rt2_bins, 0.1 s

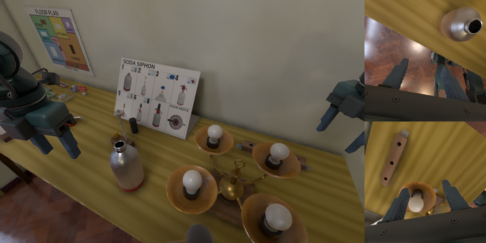R 424 -336 254, 2 1 -100, -93 -38 -2, 62. L 331 301 247, 0 0 -100, -9 -100 0, 62. Base. Camera 114 7 528, 77 7 -63, 9 -100 0

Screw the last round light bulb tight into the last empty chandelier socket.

0 128 127 129 128 130 129 111 128 128 128 128 128 128 111 128 128 128
